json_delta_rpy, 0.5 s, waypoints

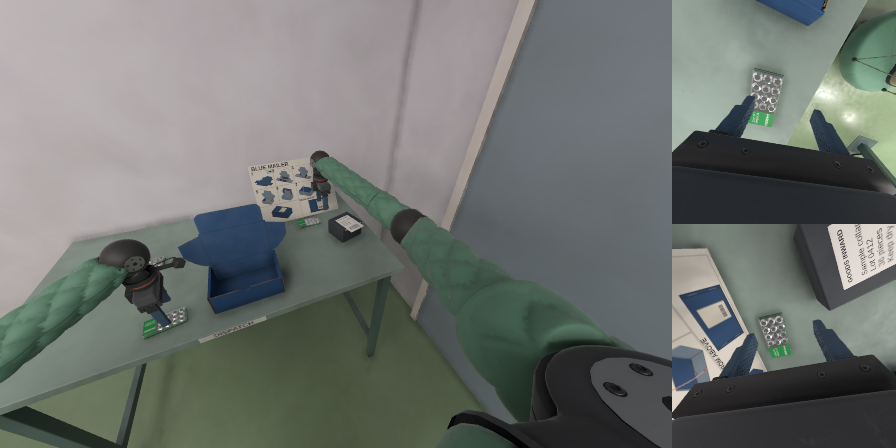R 1040 -325 975, 0 -1 -100, -100 -2 0, 78. L 686 280 943, 0 0 -100, -99 -16 0, 78. Base. Camera 147 -33 1527, 75 -31 -59, -38 -93 0

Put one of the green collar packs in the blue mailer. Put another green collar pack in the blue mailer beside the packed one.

{"right": {"position": {"x": -1.2, "y": -0.8, "z": 1.4}, "rotation": {"roll": -0.1, "pitch": 0.0, "yaw": -0.1}}, "left": {"position": {"x": -1.1, "y": 0.1, "z": 0.9}, "rotation": {"roll": -0.1, "pitch": 0.0, "yaw": 0.0}}, "base": {"forward": 30.6, "left": 47.3, "turn_left": -0.2}}
